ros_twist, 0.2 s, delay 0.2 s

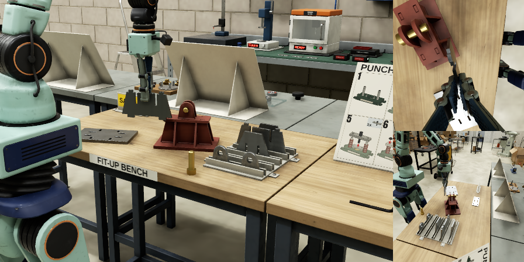R 425 -30 166, 0 -1 -100, -96 -28 0, 6. Base. Camera -620 -918 470, 79 53 -29, 56 -83 1

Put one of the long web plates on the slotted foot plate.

twist: {linear: {x: -0.019, y: 0.238, z: -0.041}, angular: {x: 0.02, y: -0.01, z: 0.24}}
gripper: {position: 0.000}
cmd_vel: {linear: {x: 0.000, y: 0.000}, angular: {z: 0.00}}
